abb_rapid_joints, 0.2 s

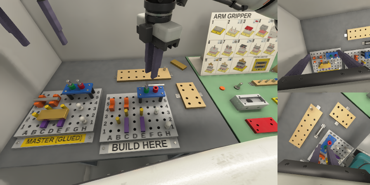R joints 109 33 -86 101 -72 100 -39, 425 -123 1006, 0 0 -100, -94 -33 0, 26. L joints 124 22 -113 51 119 -103 17, 570 233 1088, 0 0 -100, -14 -99 0, 121. Torso joints 291. Base. Head -12 51. Camera 144 -16 1254, 61 -13 -78, -21 -98 0
T_ROB_R: MoveAbsJ [108.7,32.9,-86.1,100.7,-71.8,100.5,-39.4], vmax, fine, tool0;
T_ROB_R: g_MoveTo 25.6;
T_ROB_L: MoveAbsJ [123.5,22.3,-113.0,50.8,119.3,-102.5,17.4], vmax, fine, tool0;
T_ROB_L: g_MoveTo 121.4;
Set_torso [291.2];
Set_base [0.0,0.0,0.0];
Set_head [-12.0,51.2];

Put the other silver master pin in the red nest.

T_ROB_R: MoveAbsJ [107.3,35.1,-87.2,94.5,-74.8,101.4,-45.8], vmax, fine, tool0;
